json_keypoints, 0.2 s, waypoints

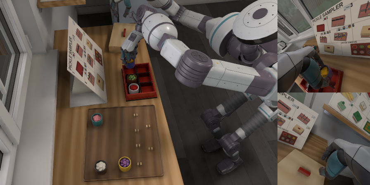R 541 -670 169, 6 -3 -100, 88 -48 7, 27, tips 22 34 153, 30 82 155, 6 82 154. L 628 -331 117, 0 0 -100, -88 -48 0, 28, tips 21 -24 153, 22 -90 155, 9 -55 79. Base. Camera 1027 670 1102, -27 -59 -76, -91 41 0
{"right": {"points": [533.9, -666.4, 288.6, 520.2, -658.5, 167.3, 561.7, -681.2, 170.4], "thumb": [21.7, 34.1, 152.7], "index": [29.7, 81.9, 154.6], "middle": [5.8, 82.0, 154.1]}, "left": {"points": [628.2, -331.3, 237.0, 607.3, -342.7, 117.0, 649.6, -319.5, 117.1], "thumb": [21.2, -24.0, 152.9], "index": [21.9, -90.3, 154.5], "middle": [8.8, -55.0, 78.9]}, "base": [0.0, 0.0, 0.000]}

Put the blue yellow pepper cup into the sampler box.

{"right": {"points": [534.0, -666.2, 288.6, 520.0, -658.3, 167.3, 562.0, -681.2, 170.4], "thumb": [21.8, 33.9, 152.7], "index": [29.6, 82.2, 154.6], "middle": [5.8, 83.0, 154.3]}, "left": {"points": [628.2, -331.2, 232.0, 614.1, -338.9, 112.0, 642.8, -323.3, 112.1], "thumb": [23.2, -43.8, 149.2], "index": [24.7, -71.1, 150.8], "middle": [8.8, -55.1, 78.8]}, "base": [-0.1, 0.1, 0.000]}
